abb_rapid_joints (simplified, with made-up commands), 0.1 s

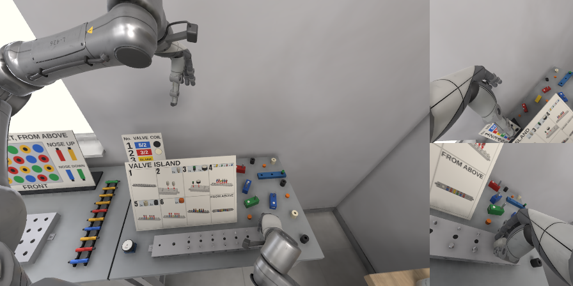R joints 1 26 -56 122 -19 -83 65, 416 -114 57, 1 1 -100, 100 -7 1, 18, tips 16 33 133, 26 64 136, 6 70 136, -12 47 60. L joints 78 66 -46 133 73 -99 79, 570 187 539, 0 0 -100, -100 0 0, 104, tips 9 10 133, 25 -112 135, 6 -113 135, -11 -113 131. Torso joints 915. Base. Head 11 43. Camera 136 18 768, 72 13 -69, 18 -98 0
T_ROB_R: MoveAbsJ [1.2,26.0,-56.4,121.9,-18.7,-83.5,65.0], v10, fine, tool0;
T_ROB_R: g_MoveTo 17.7;
T_ROB_R: Set_thumb [15.7,33.0,133.5];
T_ROB_R: Set_index [26.4,63.8,135.8];
T_ROB_R: Set_middle [5.9,69.8,136.3];
T_ROB_R: Set_ring [-11.5,46.9,60.0];
T_ROB_L: MoveAbsJ [78.2,65.8,-45.7,132.8,73.3,-99.2,79.3], v10, fine, tool0;
T_ROB_L: g_MoveTo 103.7;
T_ROB_L: Set_thumb [8.8,9.9,133.1];
T_ROB_L: Set_index [24.9,-112.5,134.8];
T_ROB_L: Set_middle [6.5,-112.6,135.3];
T_ROB_L: Set_ring [-11.4,-113.2,131.3];
Set_torso [914.6];
Set_base [0.0,0.0,0.0];
Set_head [10.6,43.1];

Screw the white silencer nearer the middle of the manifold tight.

T_ROB_R: MoveAbsJ [1.1,26.0,-56.3,121.8,-18.8,-83.9,64.9], v30, fine, tool0;
T_ROB_R: g_MoveTo 17.8;
T_ROB_R: Set_thumb [15.7,32.0,133.5];
T_ROB_R: Set_index [25.3,63.9,135.7];
T_ROB_R: Set_middle [5.9,69.8,135.3];
T_ROB_R: Set_ring [-11.6,47.0,60.0];
T_ROB_L: MoveAbsJ [78.2,65.8,-45.7,132.7,73.2,-99.1,79.2], v10, fine, tool0;
Set_base [0.0,-0.1,0.0];
